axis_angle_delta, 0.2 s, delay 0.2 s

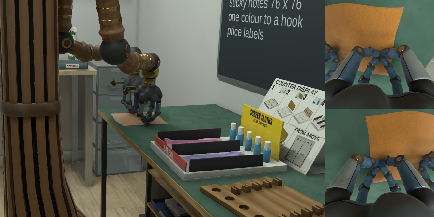R 418 184 20, 0 18 -98, 71 70 12, 4, tips 0 -13 172, 10 -1 170, 0 10 170, -10 -1 170. L 417 352 20, 0 -17 -99, -71 70 -12, 14, tips 0 19 175, 15 0 174, 0 -15 174, -15 0 174. Base. Camera -237 -1751 548, 35 91 -23, 94 -35 4

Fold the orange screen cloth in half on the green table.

right position: 0.0 -0.1 0.0; rotation: -0.67 -0.22 -0.71 0.1; gripper: 2.0; thumb: 0.0 -0.9 0.6; index: 1.0 0.1 0.7; middle: 0.0 0.9 0.7; ring: -1.0 0.1 0.7
left position: 0.1 0.2 -0.1; gripper: 1.4; thumb: 0.0 0.1 0.1; index: 0.3 0.0 0.2; middle: 0.0 -0.3 0.2; ring: -0.3 0.0 0.2
base: 0.0 0.0 0.0
